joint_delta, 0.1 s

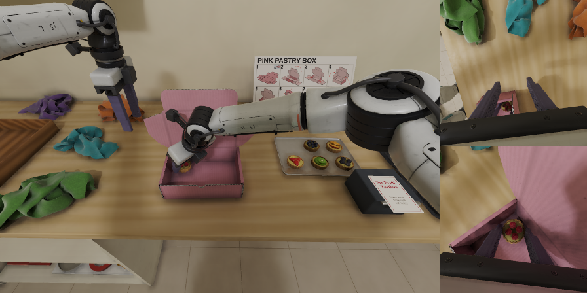R joints 95 -1 -115 72 -92 44 32, 558 128 41, 32 34 -89, 72 -69 0, 54. L joints 109 26 -115 52 -69 89 -68, 610 274 184, 1 4 -100, 100 -1 1, 64. Torso joints 372. Base. Camera 153 1 506, 73 1 -69, 1 -100 0

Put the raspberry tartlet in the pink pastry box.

R483495491489486486505498 B500500500
